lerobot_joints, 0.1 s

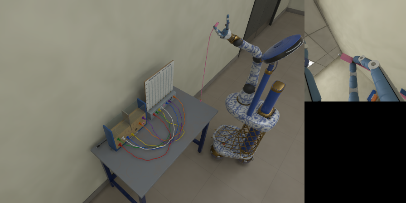R joints -101 -9 -41 66 -119 8 -73, 377 340 954, 57 61 56, 38 41 -83, 72, tips 0 -113 126, 8 -1 147, -11 -1 147. Torso joints 568. Base. Camera -303 1782 1768, 47 -50 -72, -75 -67 -3
{"j1.pos": -101.0, "j2.pos": -9.4, "j3.pos": -41.3, "j4.pos": 65.6, "j5.pos": -119.1, "j6.pos": 8.4, "j7.pos": -73.0, "grip.pos": 51, "thumb_x.pos": 0.0, "thumb_y.pos": -113.3, "thumb_z.pos": 126.0, "index_x.pos": 7.8, "index_y.pos": -1.5, "index_z.pos": 146.5, "middle_x.pos": -11.3, "middle_y.pos": -0.7, "middle_z.pos": 146.6, "t1.pos": 567.8, "forward.pos": 0.0, "left.pos": 0.0, "turn_left.pos": 0.0}

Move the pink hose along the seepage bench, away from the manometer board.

{"j1.pos": -101.0, "j2.pos": -9.4, "j3.pos": -41.1, "j4.pos": 65.6, "j5.pos": -119.0, "j6.pos": 8.5, "j7.pos": -73.2, "grip.pos": 41, "thumb_x.pos": 0.0, "thumb_y.pos": -113.3, "thumb_z.pos": 126.0, "index_x.pos": -3.8, "index_y.pos": -5.5, "index_z.pos": 140.4, "middle_x.pos": -0.2, "middle_y.pos": -0.9, "middle_z.pos": 142.3, "t1.pos": 567.8, "forward.pos": -10.5, "left.pos": 22.1, "turn_left.pos": 0.0}
